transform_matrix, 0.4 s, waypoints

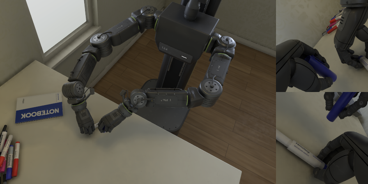R 686 -160 11, 3 5 -100, 49 87 5, 13, tips 12 30 103, 17 55 105, 3 56 105, -10 50 102, -24 51 92. L 682 -79 80, 29 -15 -94, -85 42 -33, 11, tips 13 -27 104, 20 -52 105, 5 -48 104, -8 -35 48, -18 -35 43. Camera 1018 177 898, -57 -23 -79, -49 87 10
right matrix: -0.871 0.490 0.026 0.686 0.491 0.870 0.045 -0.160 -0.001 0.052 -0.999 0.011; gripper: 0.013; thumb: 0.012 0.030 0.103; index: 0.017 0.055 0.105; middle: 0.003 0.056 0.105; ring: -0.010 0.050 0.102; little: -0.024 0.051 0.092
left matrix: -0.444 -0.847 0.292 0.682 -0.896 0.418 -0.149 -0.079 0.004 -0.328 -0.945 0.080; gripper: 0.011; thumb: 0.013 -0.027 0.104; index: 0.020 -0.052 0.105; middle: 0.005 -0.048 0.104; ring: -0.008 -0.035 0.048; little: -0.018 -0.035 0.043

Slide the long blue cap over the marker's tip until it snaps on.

right matrix: -0.853 0.523 0.003 0.686 0.522 0.851 0.064 -0.160 0.031 0.056 -0.998 0.031; gripper: 0.000; thumb: 0.015 0.039 0.100; index: 0.017 0.048 0.103; middle: 0.004 0.051 0.104
left matrix: -0.440 -0.844 0.306 0.677 -0.896 0.391 -0.212 -0.070 0.060 -0.367 -0.928 0.095; gripper: 0.000; thumb: 0.014 -0.039 0.100; index: 0.019 -0.045 0.103; middle: 0.005 -0.044 0.103; ring: -0.009 -0.036 0.047
